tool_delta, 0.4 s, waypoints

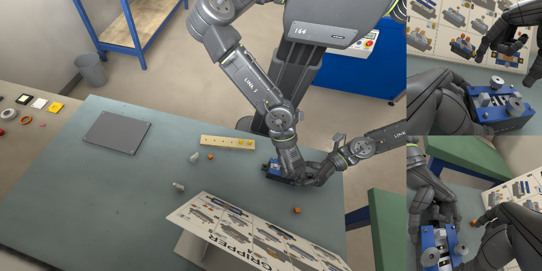R 250 592 256, 4 100 2, 45 0 -89, 45, tips 13 1 105, 13 81 105, 5 36 62, -8 33 56, -18 33 50. L 292 647 268, -81 53 26, 31 0 95, 35, tips 12 -7 104, 13 -72 105, 5 -37 52, -8 -36 47, -18 -36 43. Base. Camera 677, -1 84 54, 100 1 0

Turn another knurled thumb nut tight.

R498499502496525527477t500513500i500481500m500500500r500500499l500500500 L500500500500500500485t501486499i501515499m500500500r500500500l501501500 B500500500
